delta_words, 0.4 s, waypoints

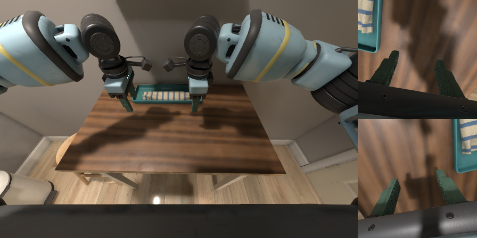R 55 309 315, 1 100 7, 0 -7 100, 60. L -174 309 317, -1 100 6, 0 6 -100, 59. Base. Head 0 53. Camera 426, 0 80 60, 100 0 0

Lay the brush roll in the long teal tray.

done
